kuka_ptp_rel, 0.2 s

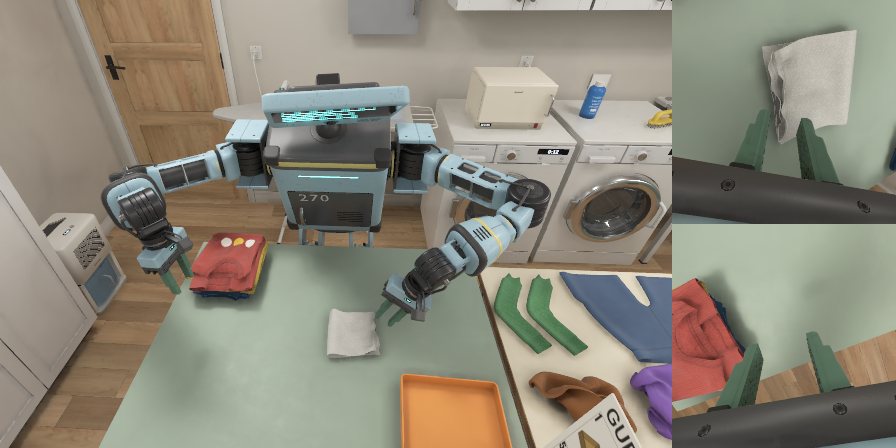R joints 114 60 -69 103 98 -102 -35, 490 -323 209, 3 14 -99, 98 -18 0, 44. L joints 118 55 -102 113 105 -57 37, 463 168 73, 0 -47 -88, -26 -85 45, 28. Torso joints 415. Base. Camera 1082 93 869, -78 -6 -62, -7 100 -1

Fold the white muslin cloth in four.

L: PTP_REL {A1 1.20, A2 -1.42, A3 0.05, A4 2.13, A5 -3.15, A6 -1.80, A7 -2.02}
L: GRIP(30.7)
